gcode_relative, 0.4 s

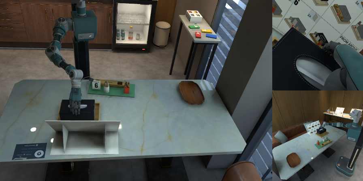R 783 -163 877, 0 1 -100, 97 -25 0, 96, tips 15 -23 117, 21 121 113, 4 121 118, -12 121 112, -28 112 97. Base. Camera 2031 -297 2065, -71 31 -64, 33 94 9

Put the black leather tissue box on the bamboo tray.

G91 G1 X0.3 Y0.7 Z-4.1
M100 (thumb) -1.1 -0.4 -0.7
M100 (ring) -0.6 -1.2 0.3
